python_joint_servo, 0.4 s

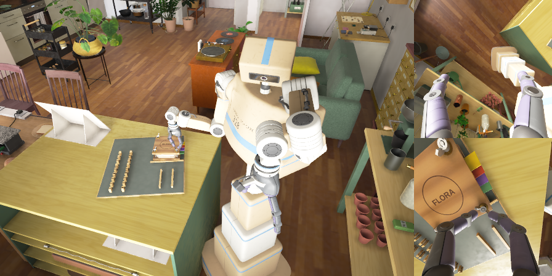R joints 0 3 38 106 7 -108 -164, 247 -481 118, -1 0 -100, -49 87 0, 19, tips 0 -18 147, 0 17 147. L joints 157 2 126 76 85 72 -57, 339 425 615, 0 0 -100, 0 -100 0, 126, tips 0 75 146, 0 -74 147. Torso joints 747. Base. Camera 677 783 1241, -35 -69 -63, -89 46 -1
right.servo_j([-0.003, 0.052, 0.661, 1.846, 0.115, -1.880, -2.860])
right.gripper.move(0.019)
right.move_thumb(0.000, -0.018, 0.147)
right.move_index(0.000, 0.017, 0.147)
left.servo_j([2.736, 0.027, 2.207, 1.330, 1.482, 1.262, -0.991])
left.gripper.move(0.126)
left.move_thumb(0.000, 0.075, 0.146)
left.move_index(0.000, -0.074, 0.147)
torso.move(0.747)
base.move(0.000, 0.000, 0.000)

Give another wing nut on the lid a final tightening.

right.servo_j([0.122, -0.055, 0.940, 1.820, -0.449, -1.875, -3.050])
right.move_index(0.000, 0.018, 0.147)
left.servo_j([2.737, 0.028, 2.209, 1.329, 1.482, 1.263, -0.990])
